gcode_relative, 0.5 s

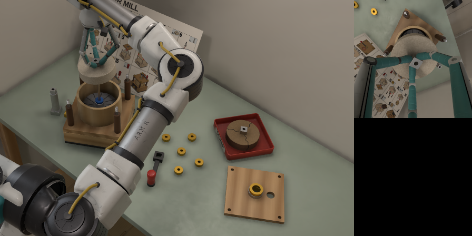R 562 117 286, 0 0 -100, -39 92 0, 13, tips 0 -8 197, 14 6 198, -14 6 198. Camera -316 -581 1272, 61 29 -74, 50 -86 7

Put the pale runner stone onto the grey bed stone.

G91 G1 X-0.3 Y-0.8 Z-9.4 A0.0 B0.0 C0.0 S27.5
